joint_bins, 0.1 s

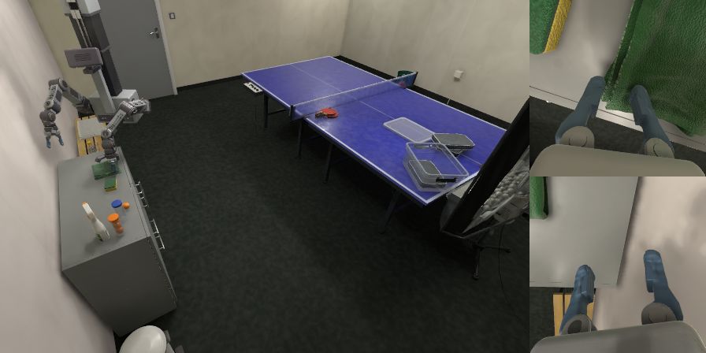R joints 152 4 14 88 20 -46 -66, 493 -199 230, 29 -2 -96, 81 -53 26, 57. L joints 118 3 33 76 33 -31 -62, 496 108 43, 14 -7 -99, -79 -61 -7, 29. Torso joints 454. Base. Camera 1951 1124 1227, -76 1 -65, 0 100 1

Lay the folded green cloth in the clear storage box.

128 128 128 128 128 128 128 203 133 128 128 129 129 124 128 111 128 128 128 128
